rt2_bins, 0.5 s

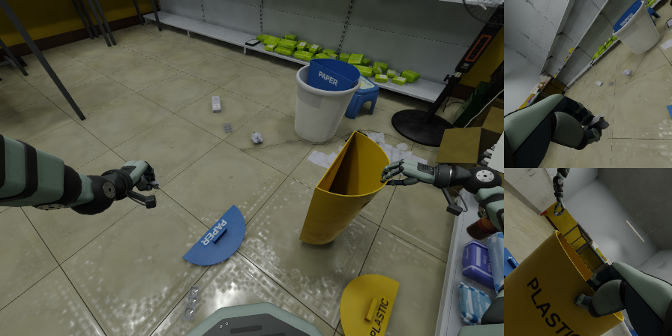R 500 -451 432, 32 45 -83, 48 68 55, 0, tips 13 29 104, 18 41 105, 3 41 103, -11 41 103. L 520 228 481, 25 -2 -97, -96 7 -25, 8, tips 13 -29 104, 17 -50 105, 3 -48 106, -11 -45 103. Base. Head -6 48. Camera 132 -10 946, 66 -7 -74, -10 -99 0

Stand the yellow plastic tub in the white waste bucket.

0 128 127 192 128 128 128 255 128 128 128 128 128 128 128 128 128 128 127 127 128 128 128 128 128 128 235 128 128 128 128 128 128 128 128 128 128 128 128 128 128 128 128 128
